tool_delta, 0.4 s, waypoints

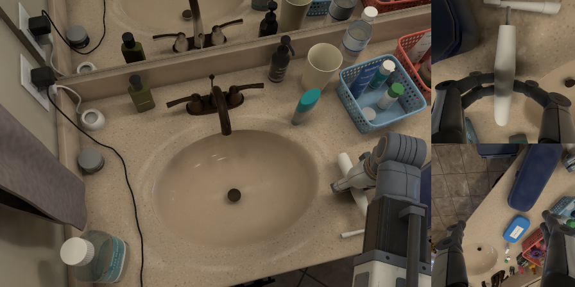R 627 607 209, 0 100 0, -85 0 53, 126, tips 0 -75 146, 12 74 147, -12 74 147. L 323 838 224, 1 100 1, -97 1 -24, 19, tips 0 20 128, 12 -17 129, -12 -17 130. Camera 859, -1 93 37, 100 1 0

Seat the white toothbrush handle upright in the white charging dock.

R500500500 L501528422507489471485t500484491i500514493m500515493
